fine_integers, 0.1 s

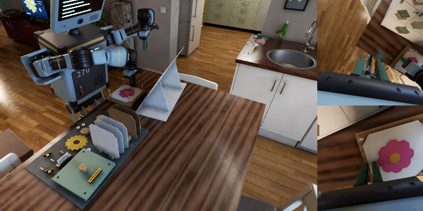R 352 118 52, 1 0 -100, 11 -99 0, 13. L 290 334 217, 1 -1 -100, 44 -90 1, 29. Base. Camera 1154 -691 780, -46 63 -63, 81 59 0
35235,11808,5250,31331,1753,79,1275,28993,33392,21655,30491,7123,160,2872,0,0,0

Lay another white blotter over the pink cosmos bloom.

35234,11808,5950,31332,1750,86,1275,28993,33391,21660,30492,7122,160,2872,1,14,0
